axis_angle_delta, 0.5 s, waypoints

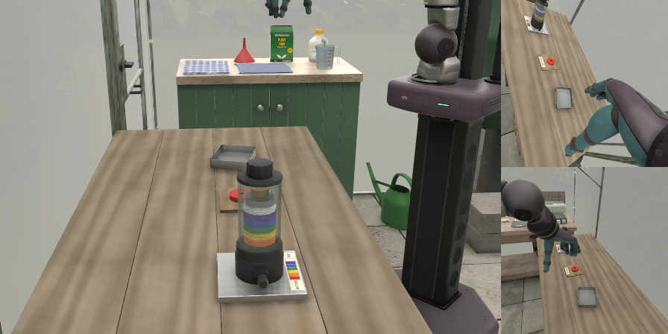R 423 -225 372, 0 0 -100, 100 0 0, 96, tips 15 -12 123, 21 106 124, 4 106 125, -13 107 122, -28 104 102. Base. Camera 1605 744 499, -68 -65 -35, -69 72 0

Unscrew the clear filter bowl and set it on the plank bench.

position: 0.0 0.0 0.0
base: 7.2 14.6 -11.8
